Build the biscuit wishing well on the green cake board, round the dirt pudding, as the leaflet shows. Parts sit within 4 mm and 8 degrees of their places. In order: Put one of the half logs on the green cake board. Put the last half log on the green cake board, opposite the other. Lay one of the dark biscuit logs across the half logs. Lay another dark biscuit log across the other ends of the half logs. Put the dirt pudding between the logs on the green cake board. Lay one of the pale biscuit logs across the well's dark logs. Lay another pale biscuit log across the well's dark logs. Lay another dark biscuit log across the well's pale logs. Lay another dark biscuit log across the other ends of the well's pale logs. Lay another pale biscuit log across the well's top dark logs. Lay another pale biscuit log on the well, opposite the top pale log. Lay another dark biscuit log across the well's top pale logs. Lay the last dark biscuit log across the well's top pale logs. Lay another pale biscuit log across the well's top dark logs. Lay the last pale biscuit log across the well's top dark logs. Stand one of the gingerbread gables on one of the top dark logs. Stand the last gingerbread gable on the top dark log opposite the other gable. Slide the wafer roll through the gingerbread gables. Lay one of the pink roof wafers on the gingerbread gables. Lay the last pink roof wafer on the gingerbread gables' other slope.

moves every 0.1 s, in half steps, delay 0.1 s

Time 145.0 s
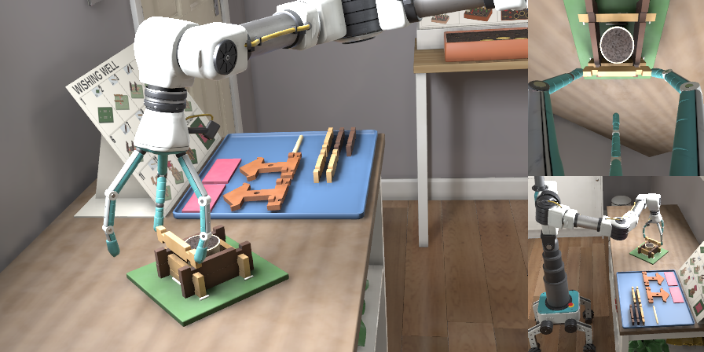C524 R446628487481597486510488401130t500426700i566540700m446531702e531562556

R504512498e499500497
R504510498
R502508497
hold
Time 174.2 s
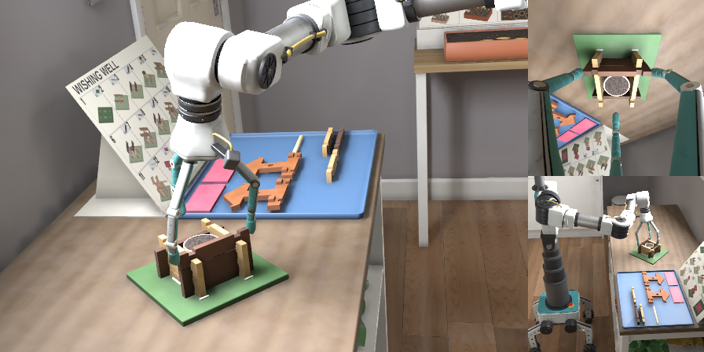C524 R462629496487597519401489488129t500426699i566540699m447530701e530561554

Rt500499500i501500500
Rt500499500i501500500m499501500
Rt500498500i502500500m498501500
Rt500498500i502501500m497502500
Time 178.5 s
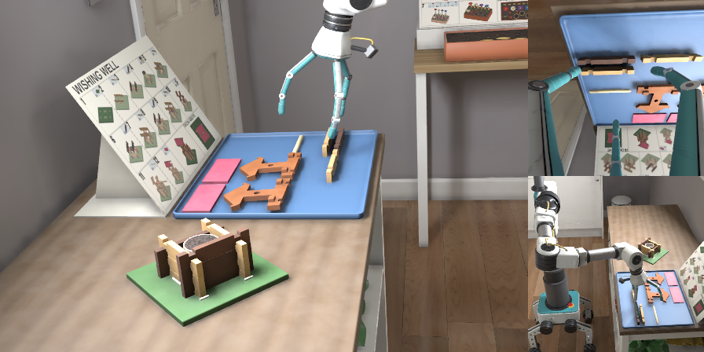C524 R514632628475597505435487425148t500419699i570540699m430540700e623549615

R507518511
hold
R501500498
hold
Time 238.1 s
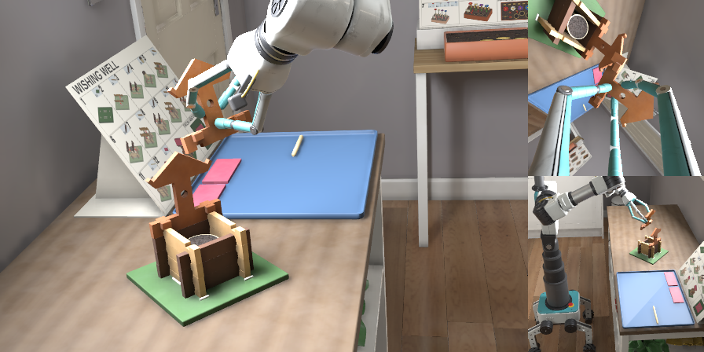C524 R472585501449557565459418540024t500484697i518507699m482507699e535503536

R484568408518512532500e474560336
R490606440512508522500e466598395
R494626471
R499626490
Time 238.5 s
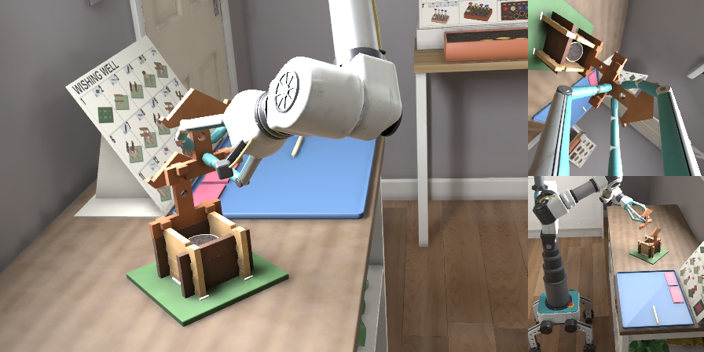C524 R469593488446542573475409534024t500484697i518507699m482507699e530511508

R503610499
R504582498
R504554498
R504528498
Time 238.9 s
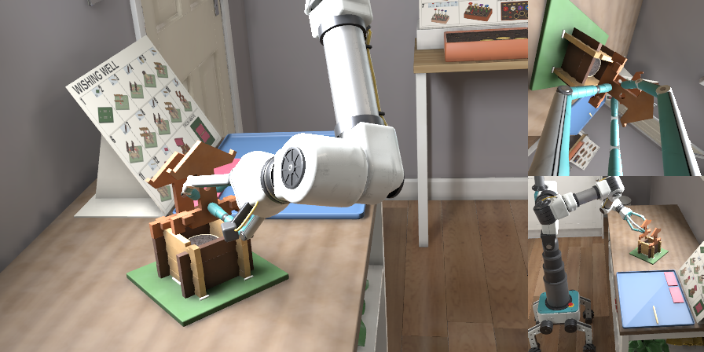C524 R469613487446540574477408533024t500484697i518507699m482507699e526526504

hold
R503502499
hold
hold
hold
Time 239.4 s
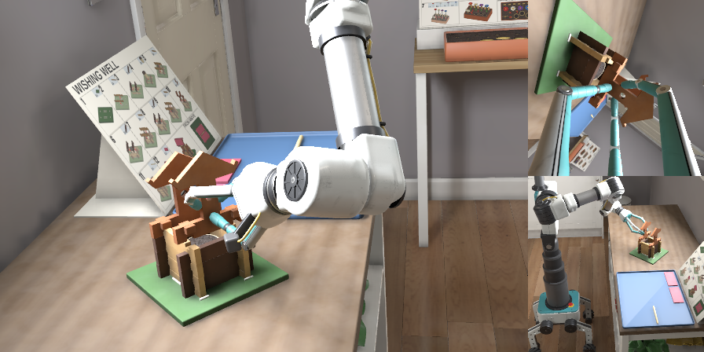C524 R469616487446540574477408533024t500484697i518507699m482507699e525529503

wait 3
R501502498504500500500
R500508500507500500500e497522493
R501510498507498500500e494532499
R501510498e493532507
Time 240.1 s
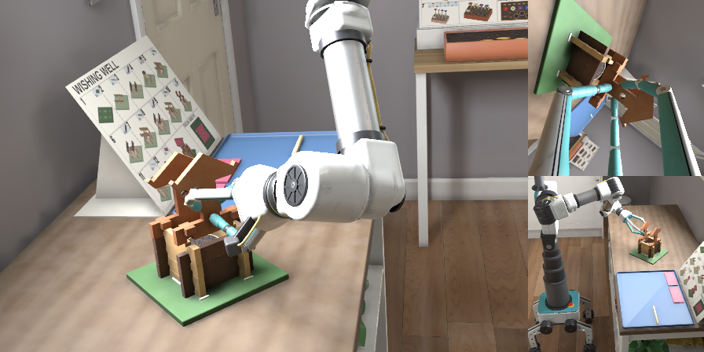C524 R469616487446539575477408531024t500484697i518507699m482507699e525530503

R503510499502500501500e495526509
R503510499
hold
hold
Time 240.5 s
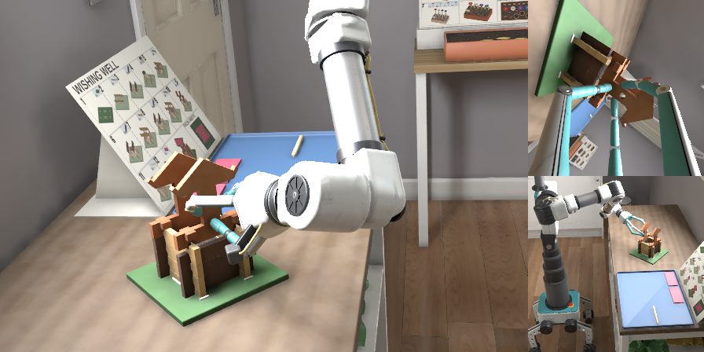C524 R469618487445538575477407530024t500484697i518507699m482507699e524534504

R501500498
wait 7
R503498499
R503500499
R503502499
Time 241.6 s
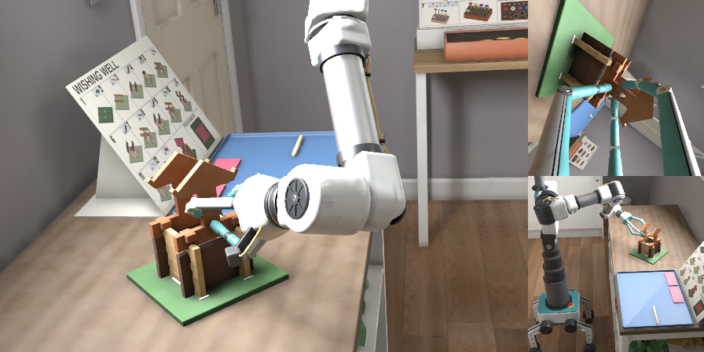C524 R469619487445538575477407530024t500484697i518507699m482507699e524535504

R501504498
R501504498
hold
hold
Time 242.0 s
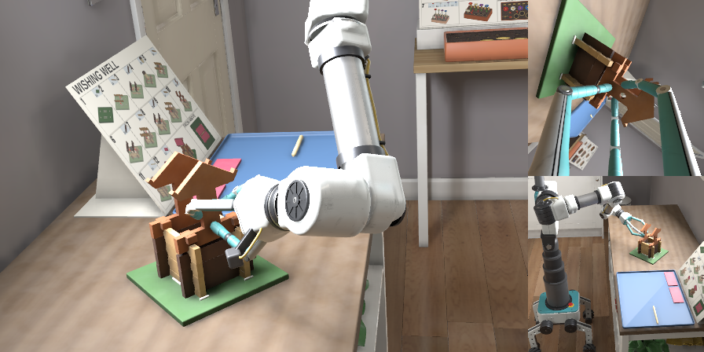C524 R469620487445538575477407530024t500484697i519507699m482507699e524535503

hold
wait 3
R503494499
R503492499
R503488499
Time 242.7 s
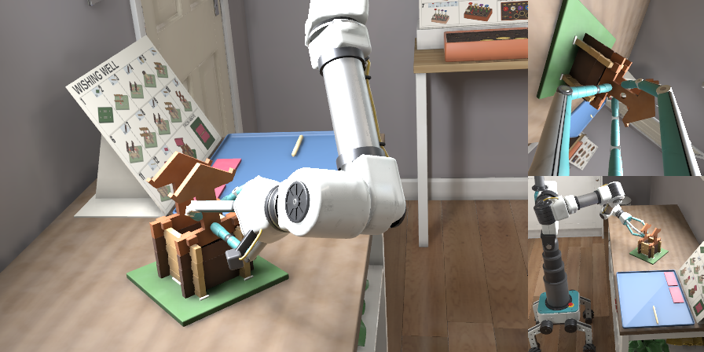C524 R469620487445538575477407530024t500484697i519507699m482508699e524535503

R501488498
R501490498
hold
hold
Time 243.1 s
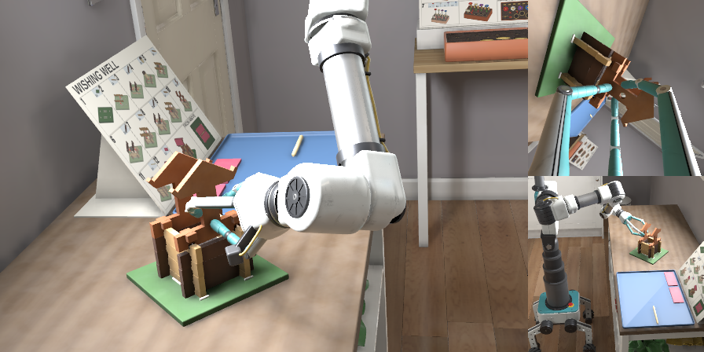C524 R469618487445538575477407530024t500484697i519507699m482507699e524534504

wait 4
R503500499501500503500
R504504500
R504506500
R503504499499500502500
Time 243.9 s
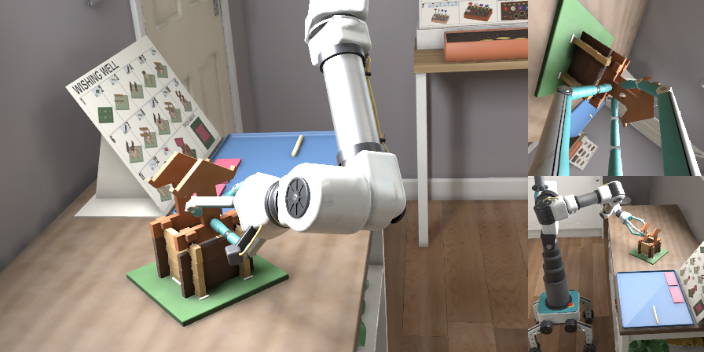C524 R469619488445537575478407530024t500484697i519507699m482507699e524535504

R503502499
R503502499
hold
hold
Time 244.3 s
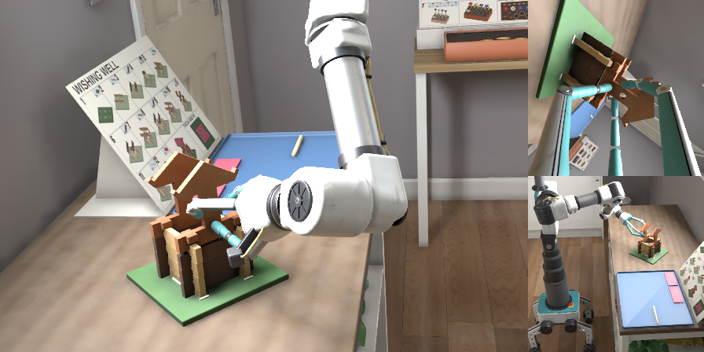C524 R469620488445537575479407530024t500484697i519507699m482507699e524535504

R501500498
hold
hold
hold
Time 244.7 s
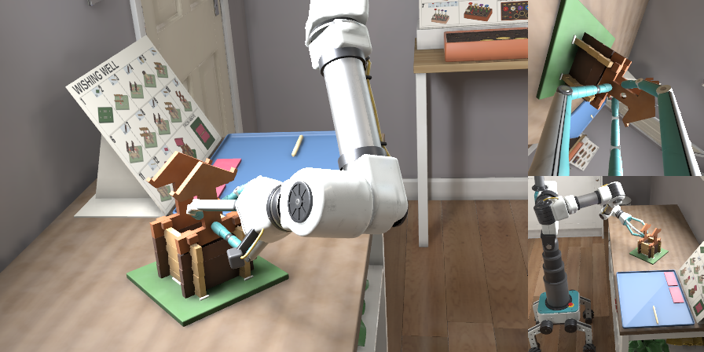C524 R469620488445537575479407530024t500484697i519507699m482508699e524536504

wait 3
R503496499
R503492499
R503490499
R501488498
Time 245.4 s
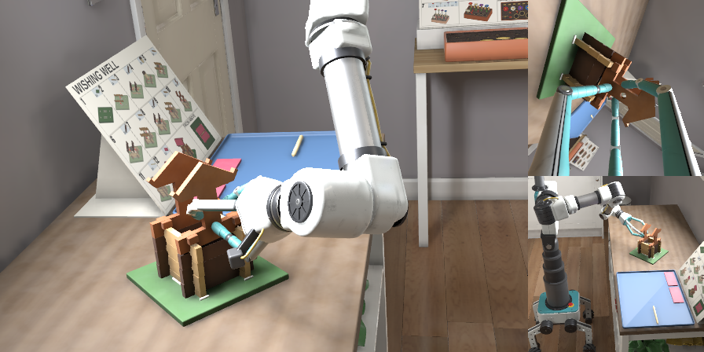C524 R469620488445537575479407530024t500484697i519507699m482508699e524535504

R501490498
R501492498
hold
hold
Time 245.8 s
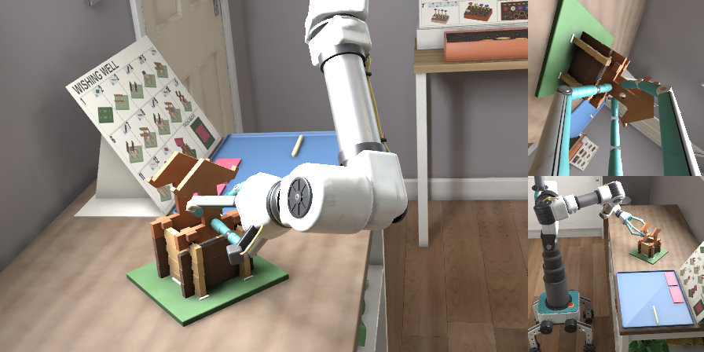C524 R469618488445537575479407530024t500484697i519507699m482507699e524535504

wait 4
R503500499500498500500
R503504499
R503506499
R503506499
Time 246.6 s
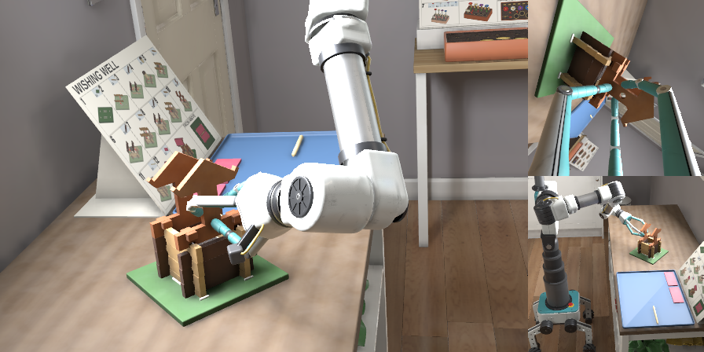C524 R469619488444537574478407530024t500484697i519507699m482507699e524535505

R503504499
R503502499
hold
hold
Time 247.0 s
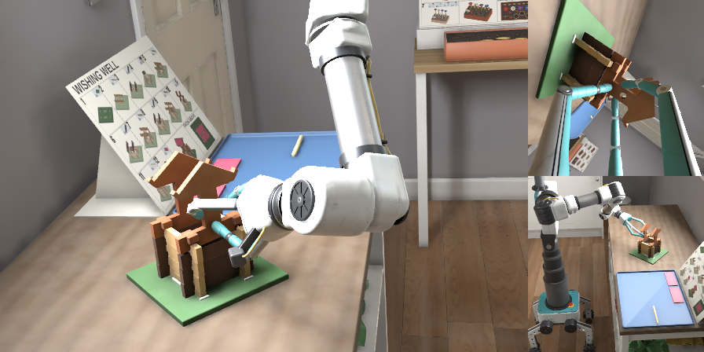C524 R469620488444537574478407530024t500484697i519507699m482508699e524535505

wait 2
Rt500497501i493500499m505499499
Ri494500499m504500499
Rm505499499
Rt500501500i492499498m506498498
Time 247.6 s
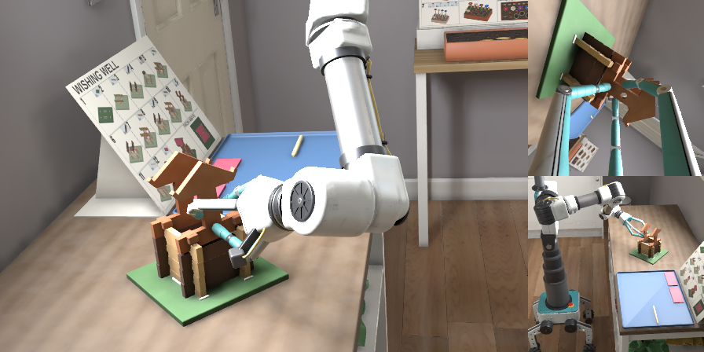C524 R469620488444537574478407530026t500482698i519508699m482509699e524535505

Ri491498498m507497498
Rt500502500m508497498
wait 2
R501494498t500499500i492498498m507498498
R501492498
R501488498
R503488499
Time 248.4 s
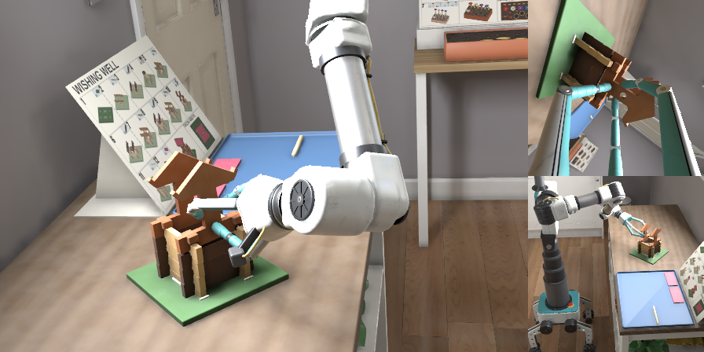C524 R469619488444537574478407530025t500482698i519507699m482508699e524535505

Ri492499498
Rt500501500m507498498
hold
Ri491499498m508498498
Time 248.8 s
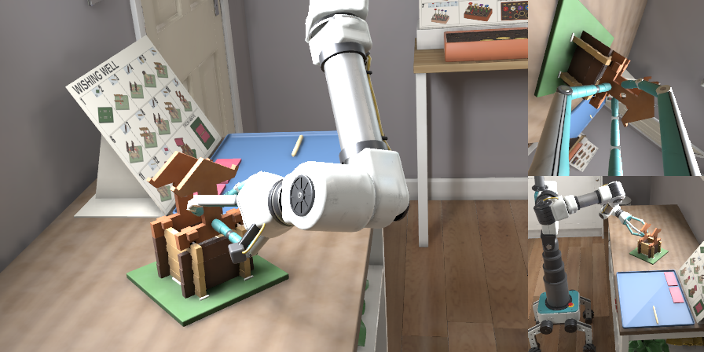C524 R469618488444537574478407530025t500483698i519507699m482507699e524534505

hold
Ri491498498
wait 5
R501500498500498500500
R501502498498496499500
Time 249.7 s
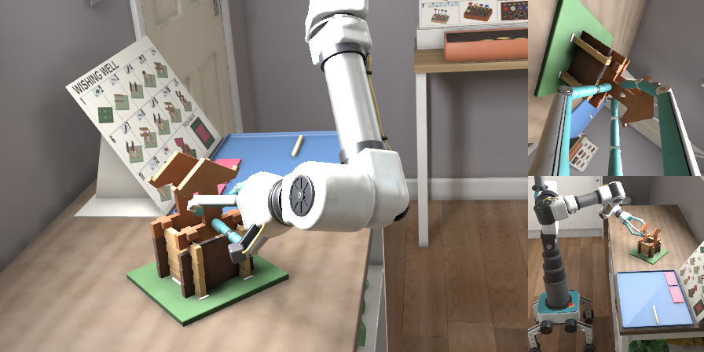C524 R469618488444537574478407530024t500483698i518507699m482507699e524534505

R503504499
R503504499498498499500
hold
R501502498
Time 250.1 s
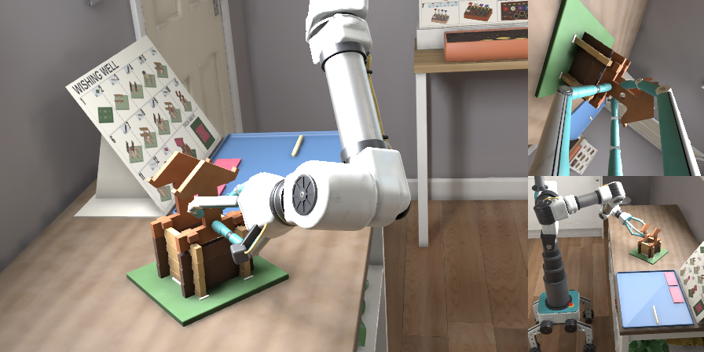C524 R469619488443538573477408531024t500483698i518507699m482507699e524534506

R501502498
hold
hold
hold
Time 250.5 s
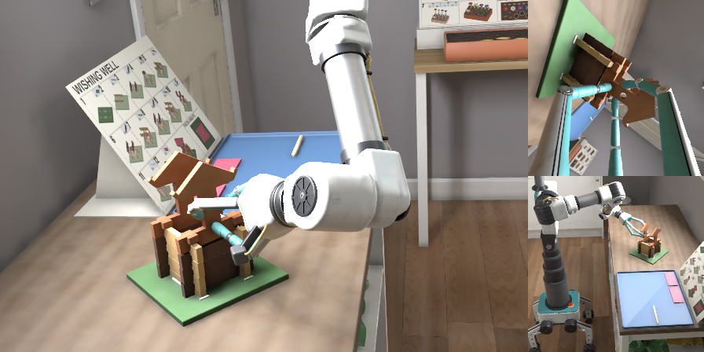C524 R469620488443538573477408531025t500483698i519507699m482508699e524535506

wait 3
R503496499
R503492499
R503490499e502490501
R501488498e502490501
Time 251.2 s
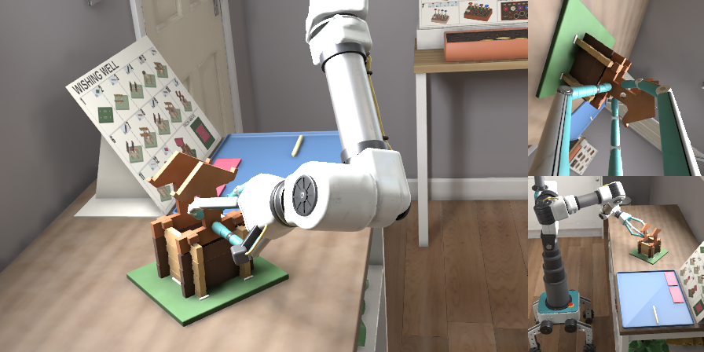C524 R469620488443539573477408531025t500483698i519507699m482508699e524535506

R501490498e502490497
Re501496498
hold
hold
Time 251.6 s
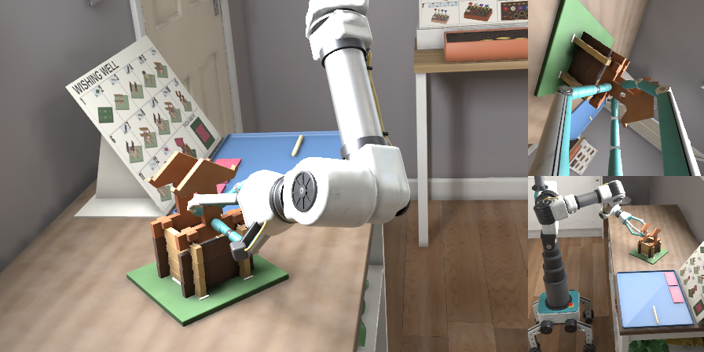C524 R469618488443538573477408531024t500483698i519507699m482507699e524533506

hold
R502498497499504502500
R503498495499506502500
R503498495499506502500
R502500497
